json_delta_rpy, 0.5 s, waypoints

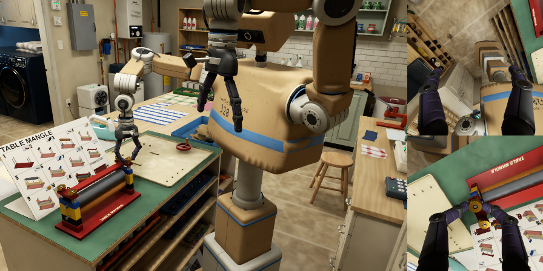R 387 -308 182, 0 0 -100, 100 9 0, 22, tips 0 -19 146, 0 19 146. L 340 230 521, 0 0 -100, 0 -100 0, 126, tips 0 75 146, 0 -74 147. Base. Camera 704 741 725, -50 -78 -38, -85 53 4

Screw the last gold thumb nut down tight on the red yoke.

{"right": {"position": {"x": 0.1, "y": 0.4, "z": -0.1}, "rotation": {"roll": 0.1, "pitch": 0.1, "yaw": 58.6}, "grip": 0.25, "thumb": {"thumb_x": 0.0, "thumb_y": -5.3, "thumb_z": 0.0}, "index": {"index_x": 0.0, "index_y": 5.4, "index_z": 0.0}}, "left": {"position": {"x": 0.2, "y": 0.4, "z": -0.1}, "rotation": {"roll": 0.0, "pitch": -0.1, "yaw": 0.0}}}
